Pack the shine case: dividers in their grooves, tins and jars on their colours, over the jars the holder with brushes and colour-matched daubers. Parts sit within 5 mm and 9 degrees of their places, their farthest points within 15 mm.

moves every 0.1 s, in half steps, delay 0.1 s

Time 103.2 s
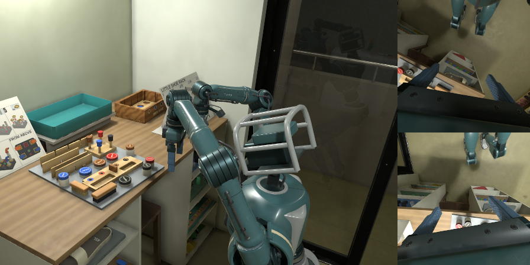C526 R509664570501600500483500402110e573628604 L490650507500600501482501402110e518613440

hold
R500498500 L500498500
R500490500e500490500 L500490500e500490500
R500480500e500480500 L500480500e500478500
R500470500e500470500 L500470500e500468500
R500464500e500462500 L500464500e500462500
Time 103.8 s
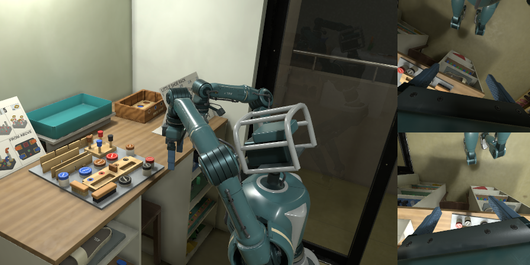C526 R509661570501600500483500402110e573624604 L490647507500600501482501402110e518609440

R500454500e500456500 L500454500e500458500
R500446500e500454497 L500446500e500456503
R500448500e500454497 L500448500e500458503
R500456500e500458500 L500456500e500458500
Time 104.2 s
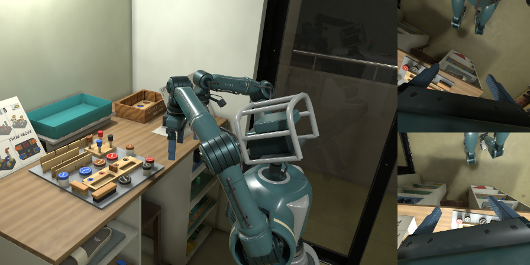C526 R509651570501600500483500402110e573614604 L490636507500600501482501402110e518600440

R500460500e500458500 L500460500e500458500
R500460500e500458500 L500458500e500458500
R500458500e500458500 L500456500e500458500
R500460500e500458500 L500460500e500458500
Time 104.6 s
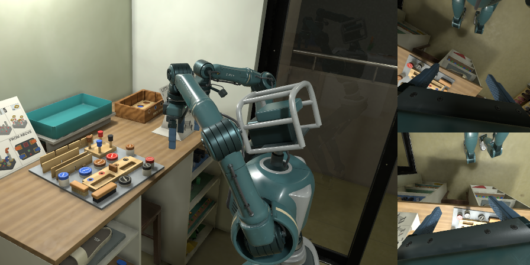C526 R509641570501600500483500402110e573605604 L490627507500600501482501402110e518591440

R500458500e500458500 L500460500e500458500
R500458500e500458500 L500460500e500458500
R500458500e500458500 L500456500e500458500
R500460500e500458500 L500460500e500458500
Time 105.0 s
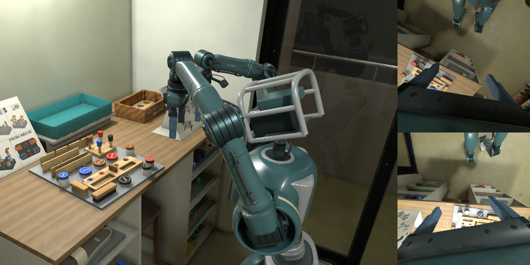C526 R509632570501600500483500402110e573596604 L490618507500600501482501402110e518582440

R500458500e500458500 L500460500e500458500
R500460500e500460500 L500460500e499458499
R500460500e500460500 L500458500e500458500
R500460500e500460500 L500460500e500458500
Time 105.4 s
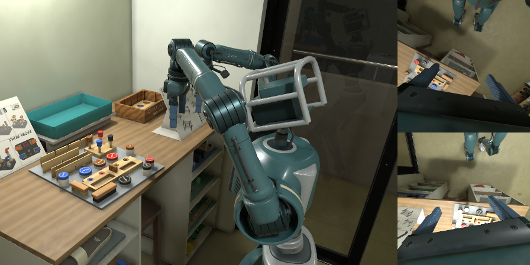C526 R509624570501600500483500402110e573587604 L490609507500600501482501402110e518573440

R500458500e500458500 L500458500e500458500
R500460500e500458500 L500458500e500458500
R500458500e500458500 L500458500e500458500
R500458500e500458500 L500458500e500458500
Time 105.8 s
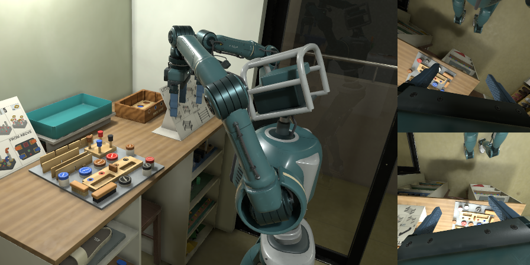C526 R509615570501600500483500402110e573578604 L490600507500600501482501402110e518564440

R500458500e500458500 L500458500e500458500
R500462500e500460500 L500462500e499458499
R500466500e500462503 L500468500e500458497
R500476500e501468504 L500476500e499464496
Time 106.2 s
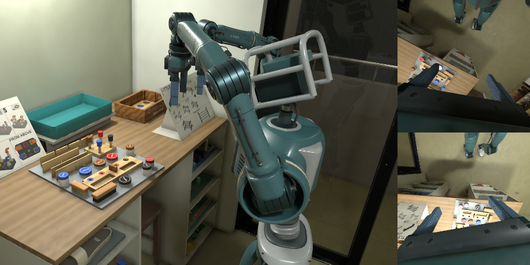C526 R509606570501600500483500402110e573570604 L490592507500600501482501402110e518555440

R500486500e500482503 L500486500e500478497
hold
hold
hold
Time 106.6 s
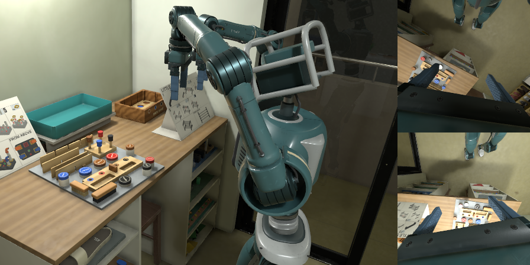C526 R509604570501600500483500402110e573568604 L490590507500600501482501402110e518552440

L500498500 B501499497
B504496490
B508493480
B511490471
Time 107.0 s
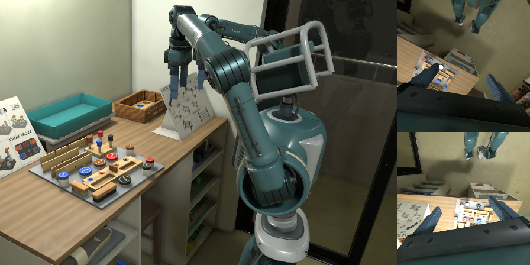C526 R510603573501600500480500402110e575567606 L489589511500600501479501402110e515552443

B514487463
B518484455
B521481448
B522479441
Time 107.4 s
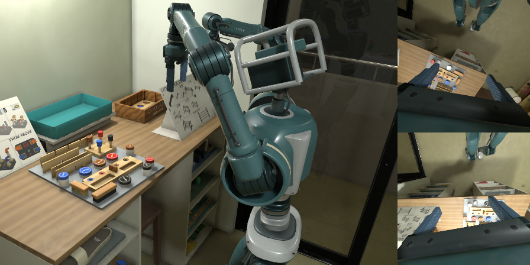C526 R516603588501600500467500405110e584567613 L487589530500600501467501406110e504552459

B524476435
B526474429
B528473425
B529472422
